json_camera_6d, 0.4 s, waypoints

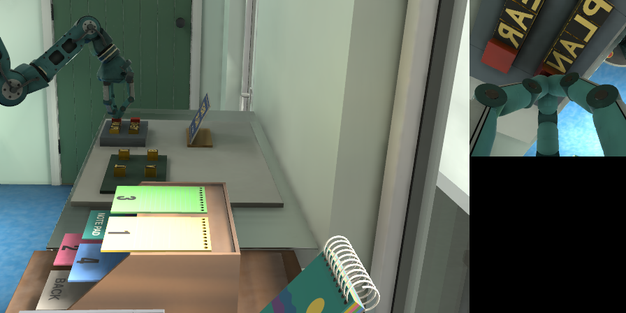R -333 -123 1673, -3 94 33, -100 1 -10, 0, tips 0 -6 152, 5 3 152, -5 3 152. Camera 517, 5 -94 -33
{"arm": {"position": [-0.333, -0.123, 1.673], "rotation": [0.096, 0.329, -0.940, -0.995, 0.007, -0.099], "gripper": 0.000, "thumb": [0.000, -0.006, 0.152], "index": [0.005, 0.003, 0.152], "middle": [-0.005, 0.003, 0.152]}}

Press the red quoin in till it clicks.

{"arm": {"position": [-0.335, -0.106, 1.679], "rotation": [0.096, 0.323, -0.942, -0.994, -0.009, -0.105], "gripper": 0.066, "thumb": [0.000, 0.034, 0.116], "index": [-0.039, -0.022, 0.096], "middle": [0.039, -0.022, 0.096]}}
